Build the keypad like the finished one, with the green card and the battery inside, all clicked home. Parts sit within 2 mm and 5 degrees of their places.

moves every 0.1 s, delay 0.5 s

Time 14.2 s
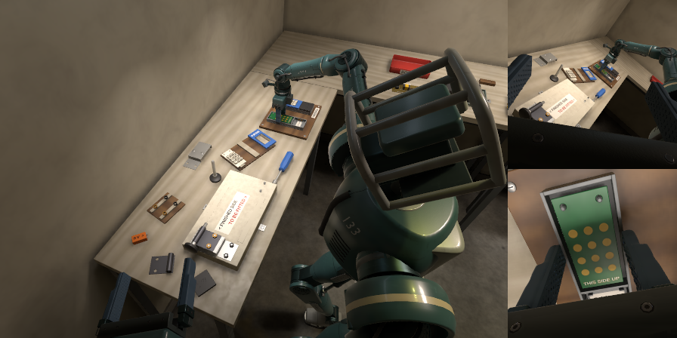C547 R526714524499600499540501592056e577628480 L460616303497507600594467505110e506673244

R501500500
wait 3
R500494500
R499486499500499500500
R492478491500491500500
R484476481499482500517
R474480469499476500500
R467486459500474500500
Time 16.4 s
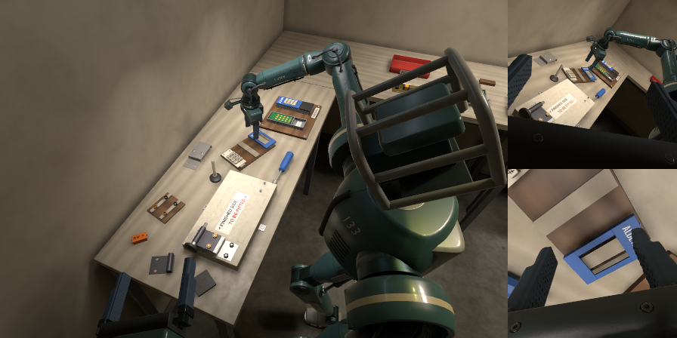C547 R491702479500600500453500588073e558619475 L460616303497507600594467505110e506673244

R495503495
hold
R500500500500500500500
hold
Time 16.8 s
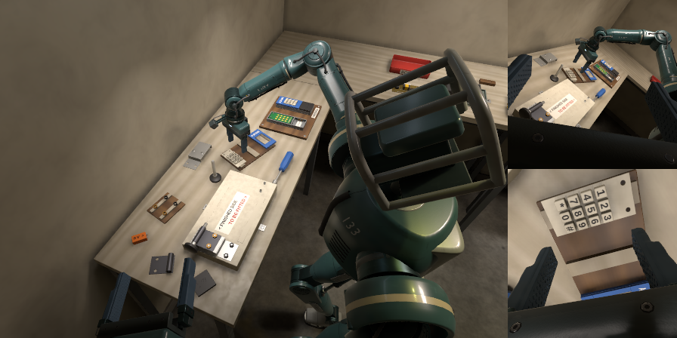C547 R479706464500600500432500573073e545617470 L460616303497507600594467505110e506673244

hold
R500503501
R501508501
R501515501
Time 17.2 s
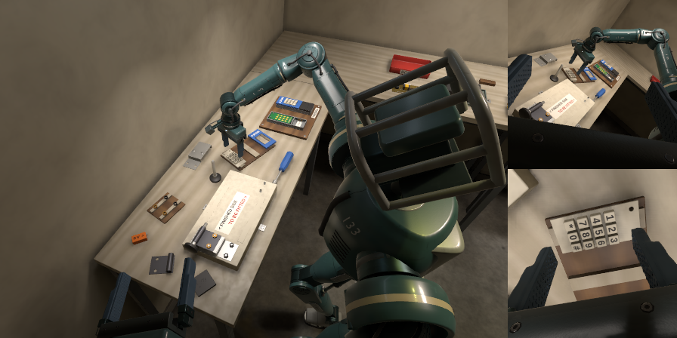C547 R477707462500600499430500571073e543617470 L460616303497507600594467505110e506673244

R502520501
R501519501
R501515500
R500510500
R500506500
hold
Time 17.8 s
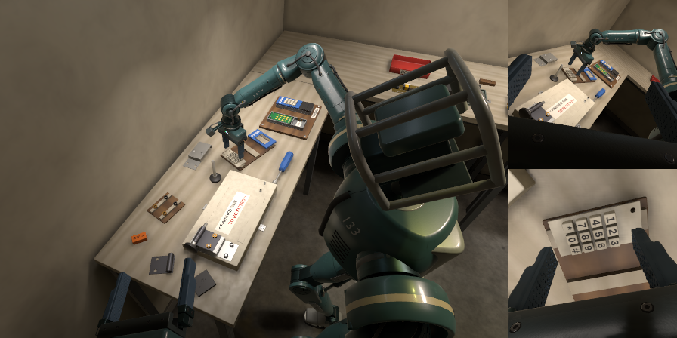C547 R477711463500600499430501571073e542619470 L460616303497507600594467505110e506673244

R500501500
R500500500501500500479
hold
R500500500
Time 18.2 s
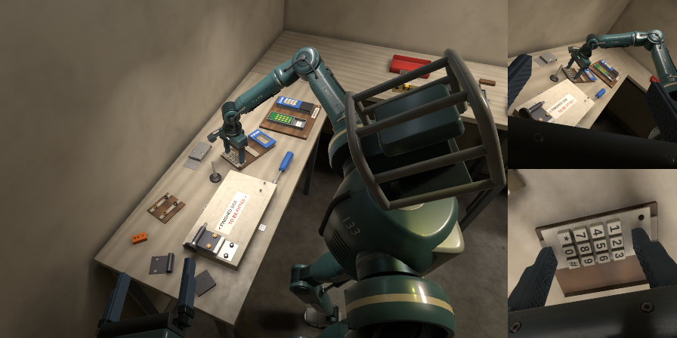C547 R478717463500600499430501571073e540621470 L460616303497507600594467505110e506673244

hold
R500500500499500500492
hold
hold
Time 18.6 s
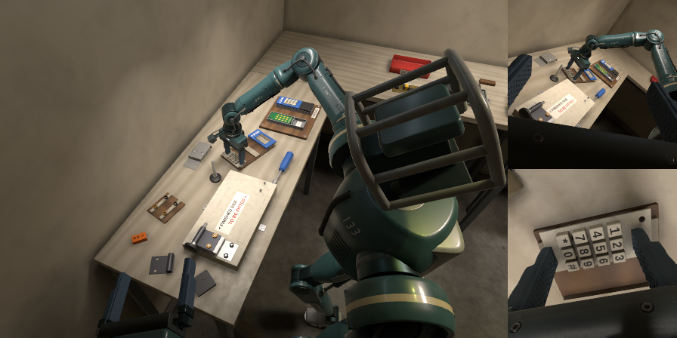C547 R478717463500600500430500571064e540621469 L460616303497507600594467505110e506673244

R500501500500500499504
hold
R500501500500500500500
hold
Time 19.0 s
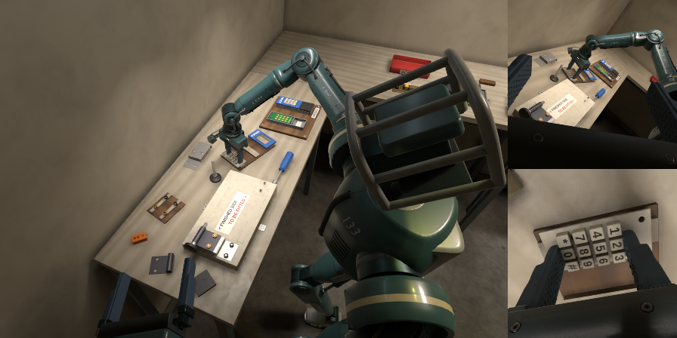C547 R478717463500600499430500571056e540621470 L460616303497507600594467505110e506673244

hold
hold
R500494500
R501487502
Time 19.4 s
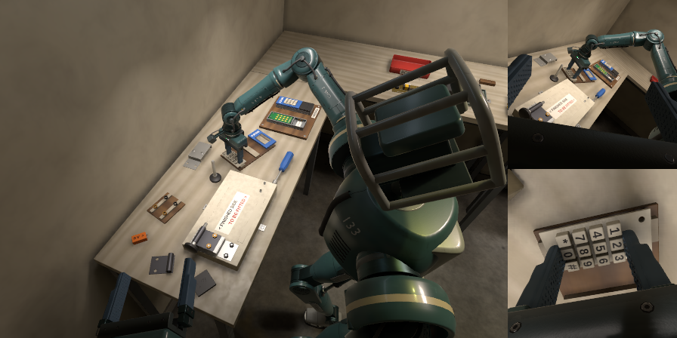C547 R477717463500600500430500571056e540621469 L460616303497507600594467505110e506673244

R508479510500497500500
R517475520500494500500
R527479532500492500500
R534486542500492499500
R538492545500492499500
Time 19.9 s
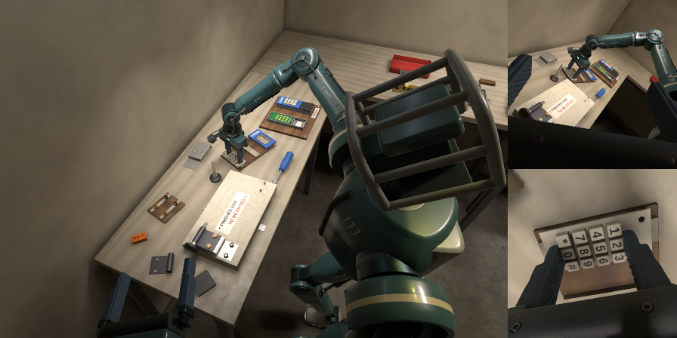C547 R477716463500600500430500571056e541620470 L460616303497507600594467505110e506673244

R539496546500492499500
R538499545500492499500e539519509
R537500544500492499500e530504502
R538500545501492499500e522492498
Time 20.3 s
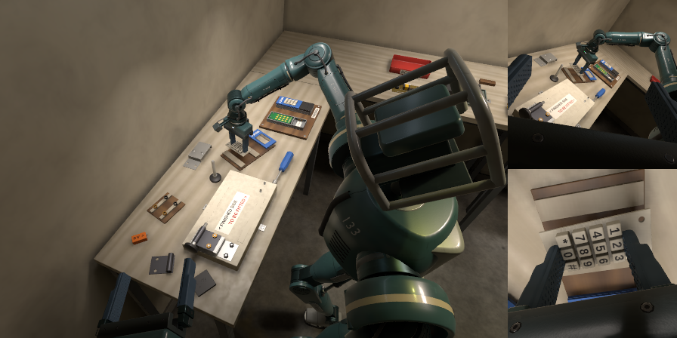C547 R488706476500600499423500564056e557621476 L460616303497507600594467505110e506673244

R539501547501493500500e517487496
R538503547500493500500
R537506545500493499500
R532508538500494499500
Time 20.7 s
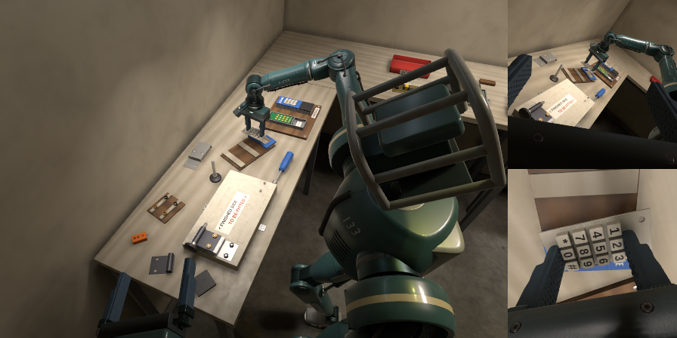C547 R501705492499600499417500556056e574628480 L460616303497507600594467505110e506673244

R525508530501495500500
R517507520501496500500
R510506512
R505504506
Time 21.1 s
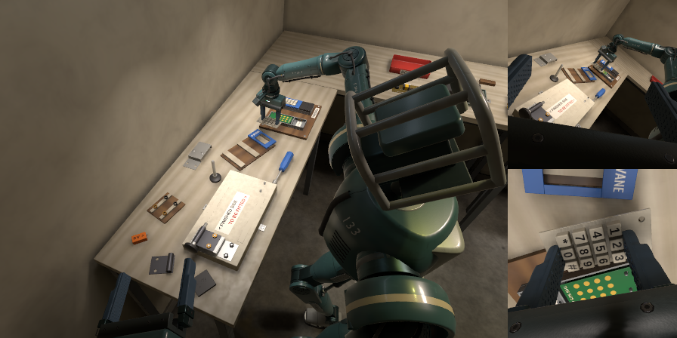C547 R517706512499600499412500547056e580625479 L460616303497507600594467505110e506673244

hold
R500500500
hold
hold
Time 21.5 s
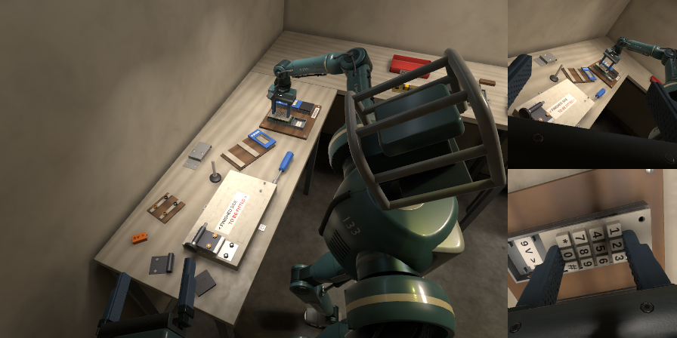C547 R527709523499600499409500541056e581627479 L460616303497507600594467505110e506673244

R499501500500499500500
R499503500501499501500
R500506500501499501500
R500506500
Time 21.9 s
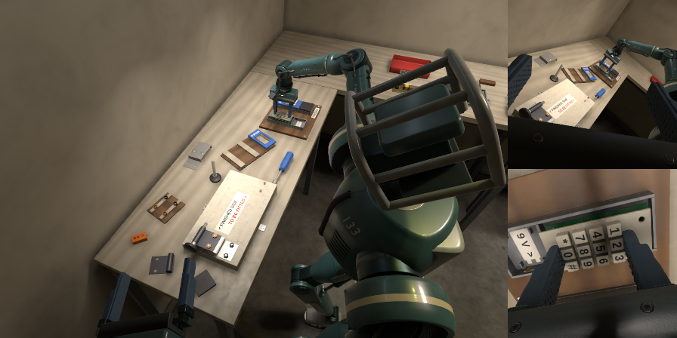C547 R528710524500600499409500541056e581627479 L460616303497507600594467505110e506673244

R500505500
R500504500
hold
hold
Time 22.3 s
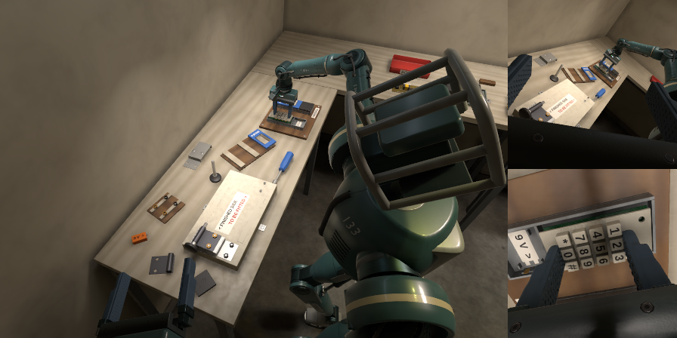C547 R527712524499600500408499540056e581628479 L460616303497507600594467505110e506673244

hold
R500500500500500500510
hold
hold
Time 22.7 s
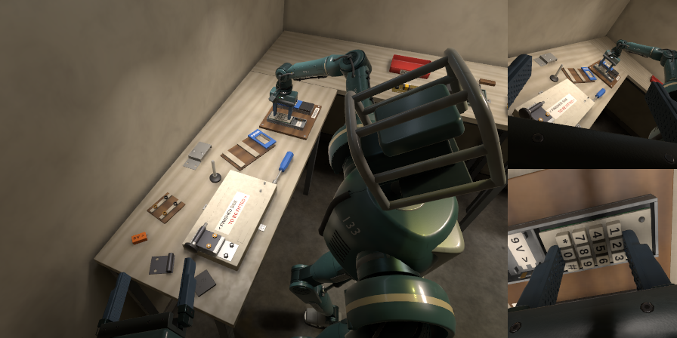C547 R527713524499600500408499540056e580628479 L460616303497507600594467505110e506673244

hold
hold
hold
R500493500
R499484499499500501500
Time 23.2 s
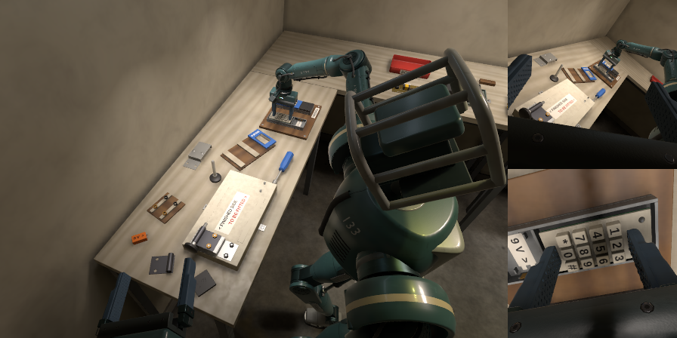C547 R527713524499600500408499540066e580628479 L460616303497507600594467505110e506673244

R495471494492500504500
R491463488484500506476
R480463476475500510500
R469468463468500513500
R460473454468500514500
R455477450472500512500
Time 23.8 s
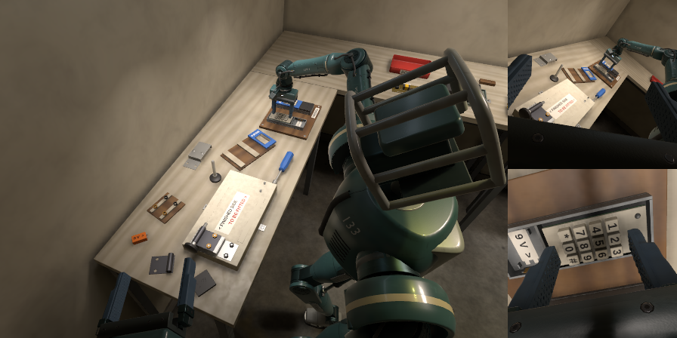C547 R527707523497600496408498540066e582626479 L460616303497507600594467505110e506673244

R452481448481500508500
R451485447488500504500
R451488447
R452491448498501501500
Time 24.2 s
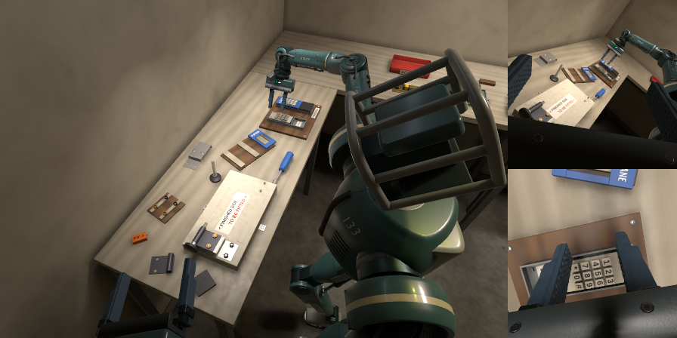C547 R515692509480588458408498540042e579635481 L460616303497507600594467505110e506673244

R452493448500504501500
R452494448500506501500
R453496447500507500500
R454497446500508500500
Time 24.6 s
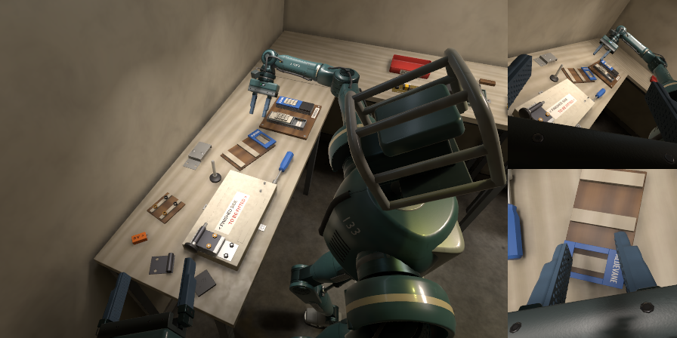C547 R495685487475577441408500539042e574650482 L460616303497507600594467505110e506673244

R455499445500509500500
R456500445499509501500
R457501445499510501500
R457502445500510500500
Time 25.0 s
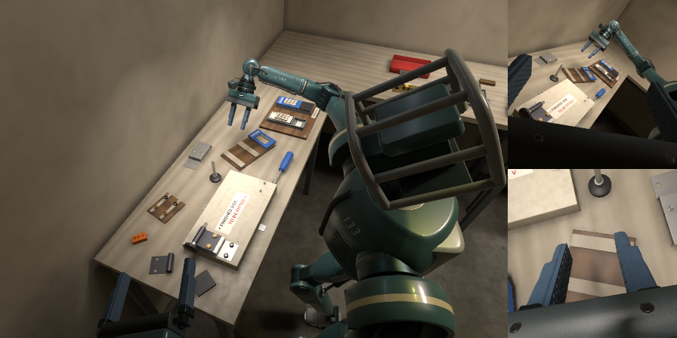C547 R473683463470577444412499547042e561663480 L460616303497507600594467505110e506673244

R458504445500511500500
R458506444500512500500
R459508445500512500500
R459510445500512500500
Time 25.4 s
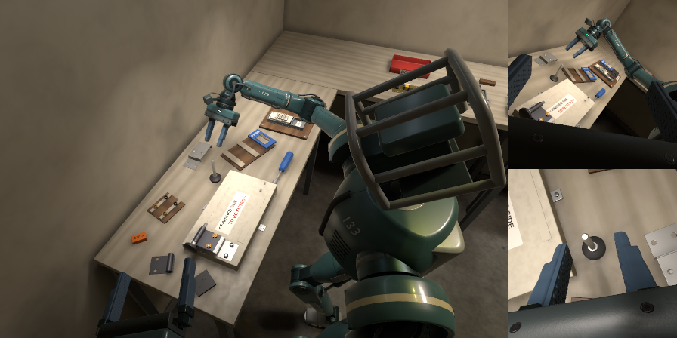C547 R454682440462576448419499558042e546670474 L460616303497507600594467505110e506673244

R459513446500513501500
R459515446500514501500
R460518448500514500500
R461522449500514500500
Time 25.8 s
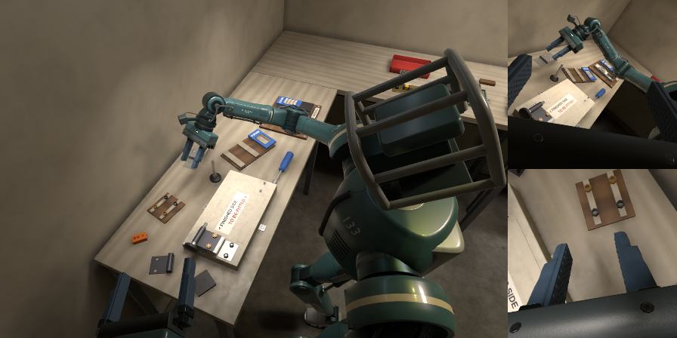C547 R437685416454577455429500571042e529674463 L460616303497507600594467505110e506673244

R463527452500514500500
R465531456500513500500
R472533466500510500500
R480532476501508500500
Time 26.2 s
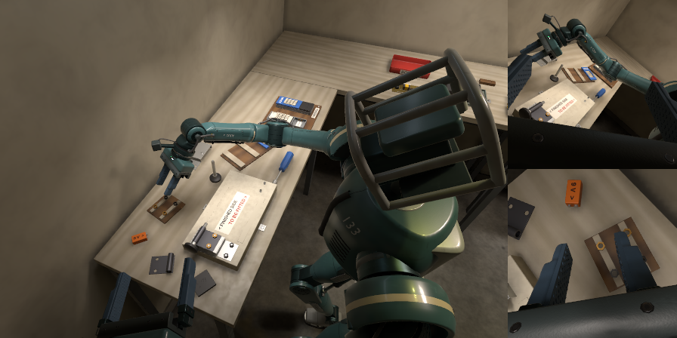C547 R421690396447576463442500582042e514675446 L460616303497507600594467505110e506673244

R488526486
R493518493
R497510499
hold
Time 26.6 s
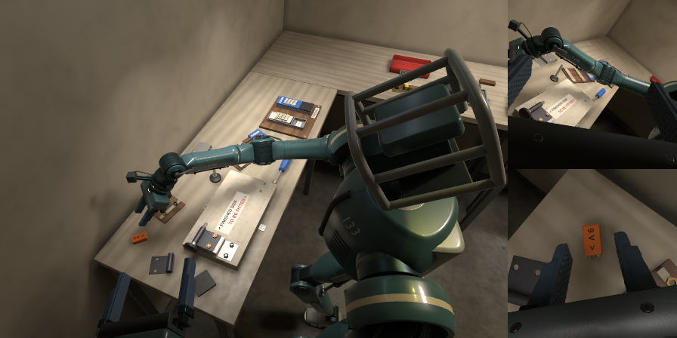C547 R405702376441576473458500591042e504675426 L460616303497507600594467505110e506673244

hold
hold
R500504503
R499508505499501500500
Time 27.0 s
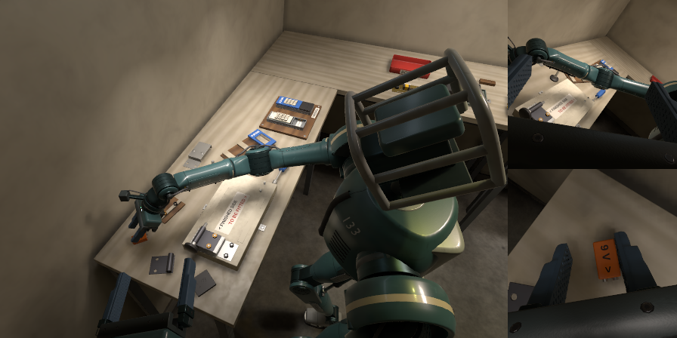C547 R403708373441576475461499592042e502676419 L460616303497507600594467505110e506673244

R499514506
R500518505
R500519503
R500515501
R500510500
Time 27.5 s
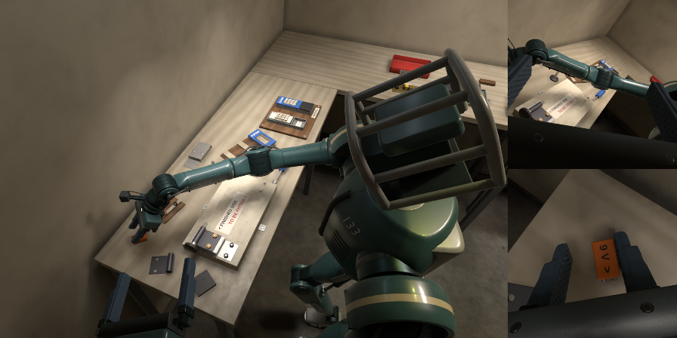C547 R402710374440576475461500592042e503677419 L460616303497507600594467505110e506673244

R500507500
hold
hold
hold
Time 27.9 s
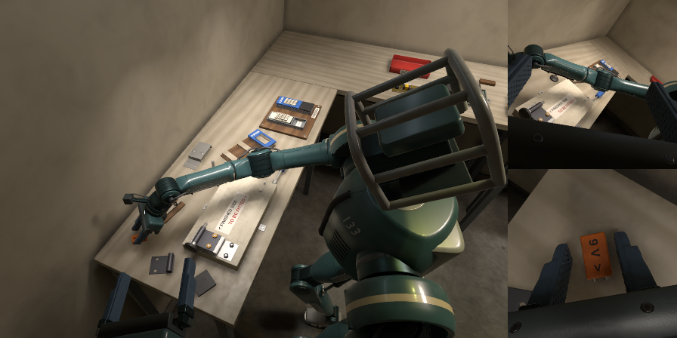C547 R402716376440576475462500592042e504679419 L460616303497507600594467505110e506673244

R500500500500500499475
hold
hold
hold
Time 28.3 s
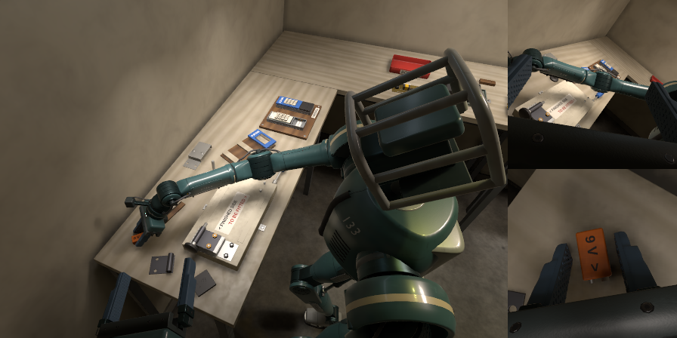C547 R402719375440576475462500592042e504680419 L460616303497507600594467505110e506673244

hold
hold
hold
R500500500500500500490
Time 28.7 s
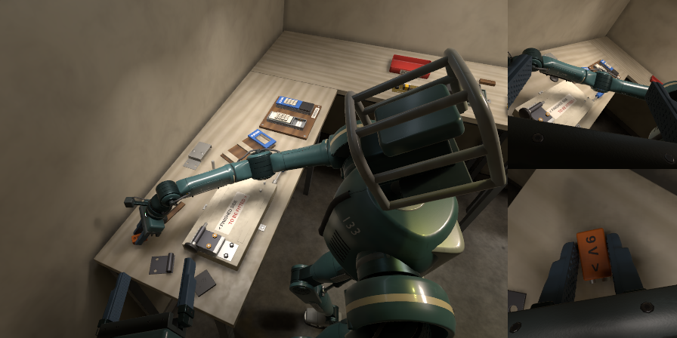C547 R402719375441577475462501592025e504679418 L460616303497507600594467505110e506673244

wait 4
R500495500
R501487500
R501474500500498501500e499495504
R503464499501494501500
R508457497502487501500
R513453496503482501500
R517453496503480501500
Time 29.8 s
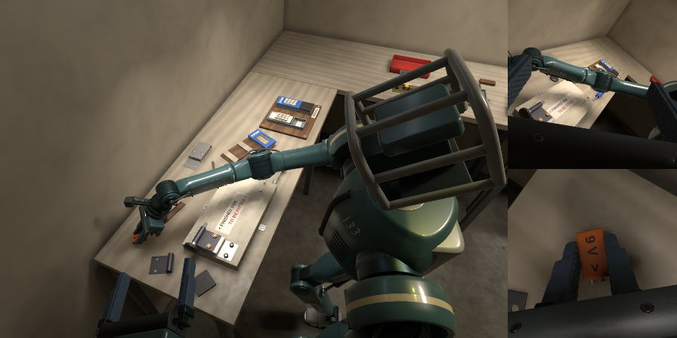C547 R402716375441577475462501592025e503679419 L460616303497507600594467505110e506673244

R519456495502480502500
R517463495501482502500
R514470497501486501500
R509479498501492500500
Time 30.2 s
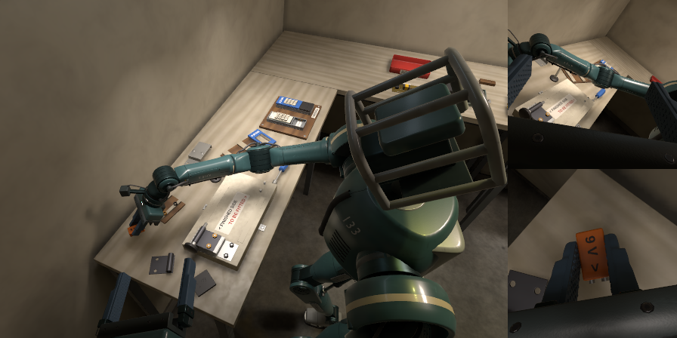C547 R406699374444576468447497585025e503674423 L460616303497507600594467505110e506673244

R505486498501496500500
R502494499
R501498499
hold
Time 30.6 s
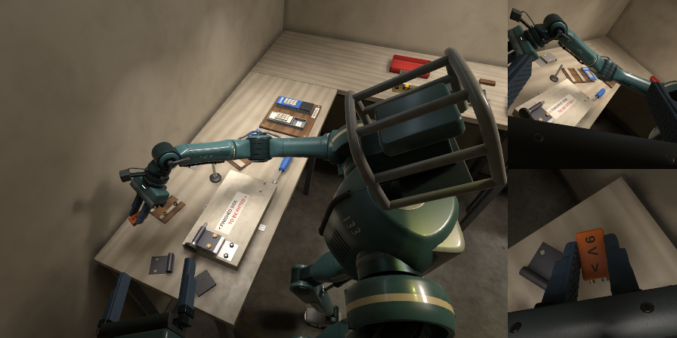C547 R413683373452576457427493568025e502668428 L460616303497507600594467505110e506673244

hold
hold
B499498498
B498495495
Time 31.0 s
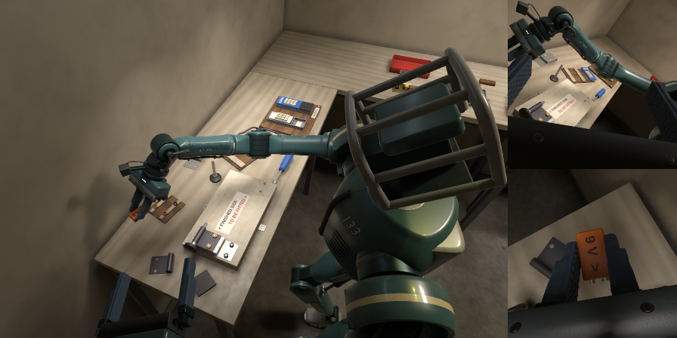C547 R415679372453577456425492566025e502666428 L460616303497507600594467505110e506673244

B496491492
B495487489
B494484486
B493481483
B491478480
B490474477
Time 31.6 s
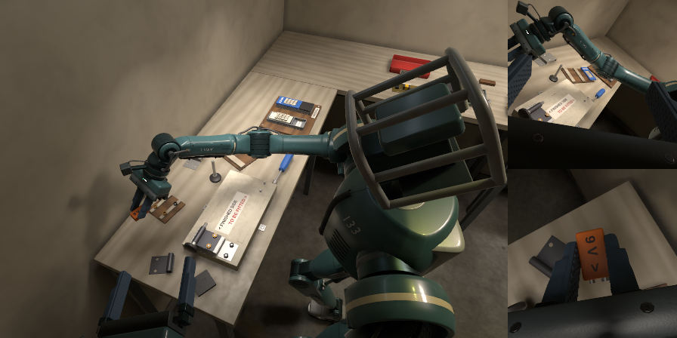C547 R415680375453577456426492566025e504666431 L460616305498507600594467504110e506673247

B489472474
B488469472
B487467471
B486465469
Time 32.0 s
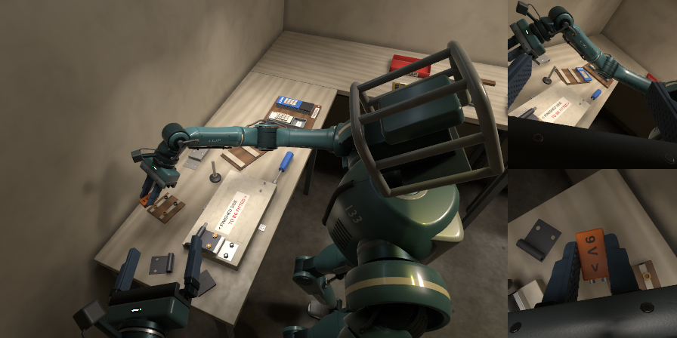C547 R421680391451577459429493570025e512666442 L462616319503507600594467499110e505673258

B485464467
B484463466
B484461465
B484461465
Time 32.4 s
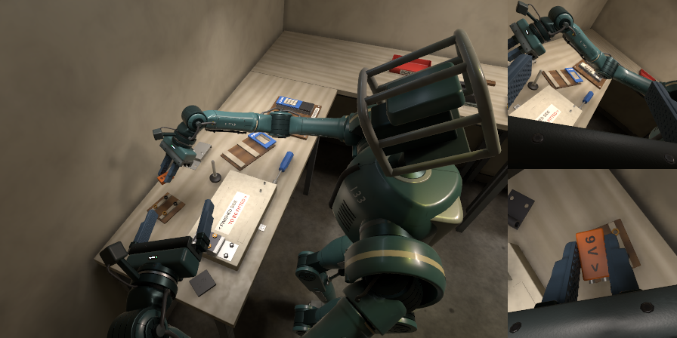C547 R430680413448577462434493575025e526666460 L466616338510507599594467493110e504673276

B484461464
R500500500 B484461464
B485461465
B485461466
